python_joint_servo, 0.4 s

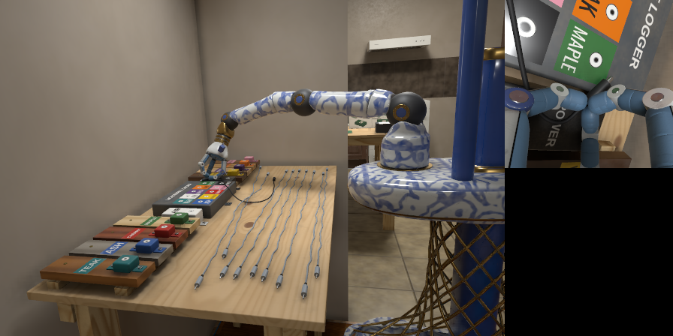R joints 23 78 19 30 16 66 -21, 756 -84 50, 29 47 -84, 96 -14 25, 3, tips 0 -11 132, 7 4 129, -8 6 132. Torso joints 580. Base. Camera 244 1155 395, 25 -94 -23, -97 -24 -6
arm.servo_j([0.395, 1.370, 0.328, 0.526, 0.271, 1.145, -0.373])
arm.gripper.move(0.003)
arm.move_thumb(0.000, -0.011, 0.132)
arm.move_index(0.007, 0.004, 0.129)
arm.move_middle(-0.008, 0.006, 0.132)
torso.move(0.580)
base.move(0.000, 0.000, 0.000)

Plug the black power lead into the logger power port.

arm.servo_j([0.395, 1.360, 0.328, 0.532, 0.271, 1.149, -0.368])
arm.gripper.move(0.000)
arm.move_thumb(0.000, -0.006, 0.130)
arm.move_index(0.004, 0.003, 0.129)
arm.move_middle(-0.003, 0.002, 0.128)
